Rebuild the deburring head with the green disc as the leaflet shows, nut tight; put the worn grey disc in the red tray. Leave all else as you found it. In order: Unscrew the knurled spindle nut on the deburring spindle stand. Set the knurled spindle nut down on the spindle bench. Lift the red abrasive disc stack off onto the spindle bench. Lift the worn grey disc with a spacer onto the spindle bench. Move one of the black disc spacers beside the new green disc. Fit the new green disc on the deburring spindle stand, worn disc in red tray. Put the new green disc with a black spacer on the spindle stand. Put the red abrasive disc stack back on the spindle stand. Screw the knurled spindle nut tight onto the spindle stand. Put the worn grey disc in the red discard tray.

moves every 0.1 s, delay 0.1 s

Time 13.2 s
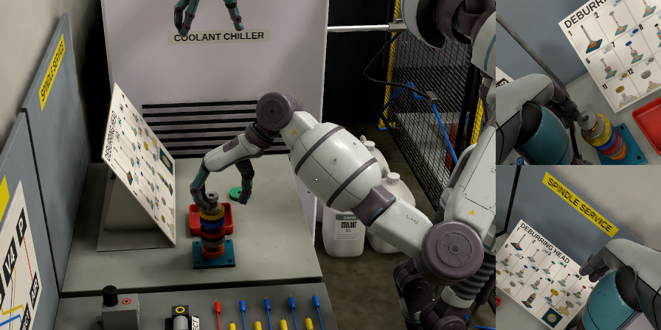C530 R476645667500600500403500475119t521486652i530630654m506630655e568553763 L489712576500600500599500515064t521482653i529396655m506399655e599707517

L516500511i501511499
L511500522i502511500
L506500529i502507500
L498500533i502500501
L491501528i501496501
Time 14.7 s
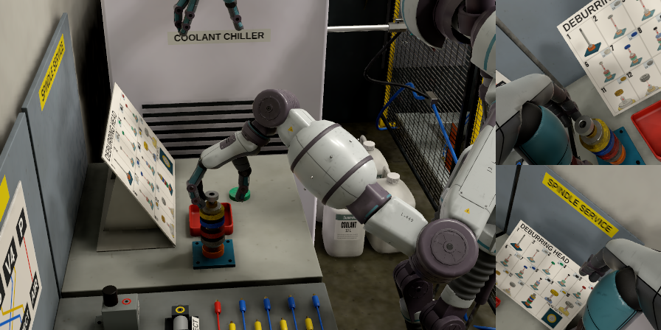C530 R475644667500600500403500475119t521486652i530630654m506630655e568553763 L486712577500600500599500514066t521482653i530397655m506395656e595706520

L518500502i500509500m500506499
L515500512
L510501521
L504501528
L496501530i502496500
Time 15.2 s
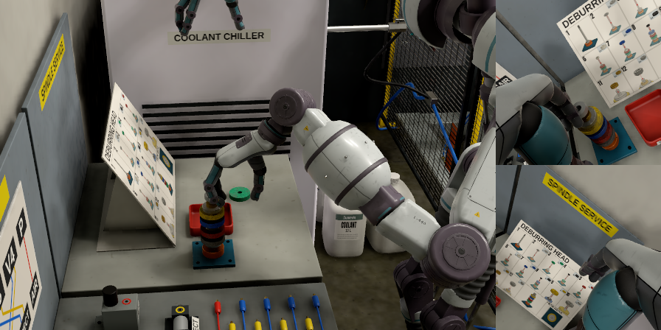C530 R476644667500600500403500475119t521486652i530630654m506630655e568553763 L494712581499600500599501515056t521482653i529409654m506402654e600708518

L491501526i501496500
L486503522i500497500
L481504513m502489503
L480504501m501487504
L482504489i500499500m500485504
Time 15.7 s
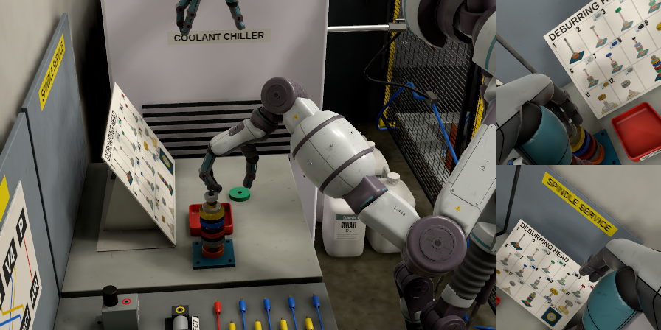C530 R476644668500600500403500475119t521486652i530630654m506630655e568553763 L488711592499600499599501514054t521481653i530403655m507410652e592709526

L488504477m499485503
L492503471m499491501e507494486
L489500479m498499500e501493492
L483496490m499504500
L486496499m499507499
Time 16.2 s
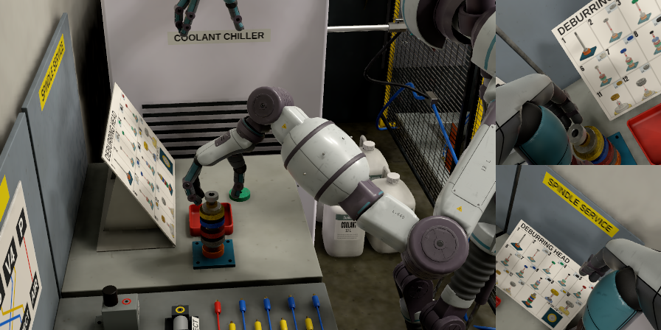C530 R476644667500600500403500475119t521486652i530630654m506630655e568553763 L481712582500600500599500514063t521482653i530402655m506395656e591707523

Lm500507499
hold
hold
L501500498
hold
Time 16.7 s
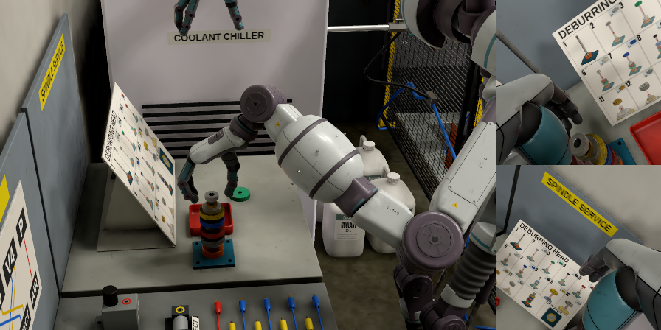C530 R476644668500600500403500475119t521486652i530630654m506630655e568553763 L479711582500600500599500514059t521482653i530402655m506402655e589706524

L500501500
L500501500
hold
hold
hold
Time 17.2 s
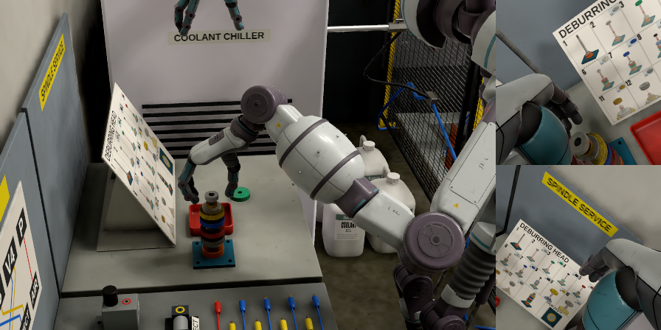C530 R476645668500600500403500475119t521486652i530630654m506630655e568553763 L479711582500600499599500514059t521482653i530402655m506402655e590706524

Lt500497500i500503500m500504500
Lt500495500i500505500m500505500
Li500505500m500505500
Lt500496500i500505500m500505500
Lt500496500i500505500m500505500
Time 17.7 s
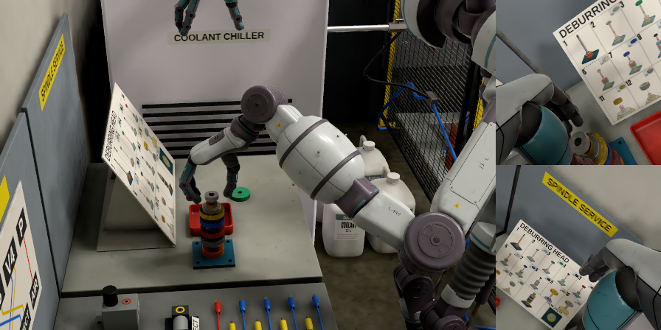C530 R476645668500600500403500475119t521486652i530630654m506630655e568553763 L479711582500600500599500514048t521477653i530408655m506408655e590706524

Lt500496500i500505500m500505500
Lt500496500i500505500m500505500
Lt500496500i500505500m500505500
Lt500495500i500505500m500505500
Lt500495500i500505500m500505500
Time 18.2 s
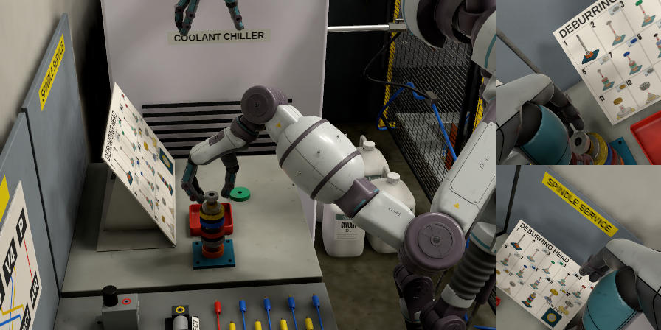C530 R476644668500600500403500475119t521486652i530630654m506630655e568553763 L479711582500600500599500514034t521471653i530416655m506416655e590706524

Lt500495500i500505500m500505500
Lt500495500i500505500m500506500
Lt500495500i500500499m500506500
Lt500498499i500502499m500501499
Lt500494498i500505498m500502498
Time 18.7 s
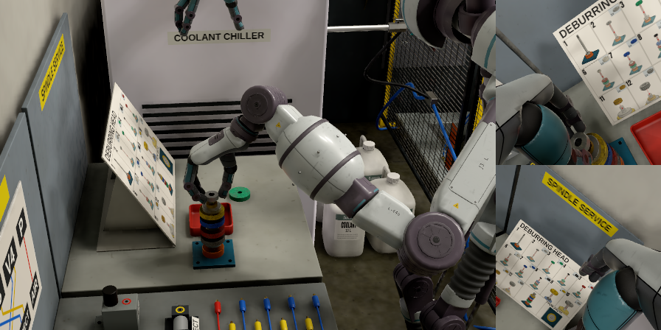C530 R476645668500600500403500475119t521486652i530630654m506630655e568553763 L479711582500600500599500514026t522466654i530419654m506422655e590706524

Lt500492498i500507499
Lm500503499
hold
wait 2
Lt501492498i499506498
hold
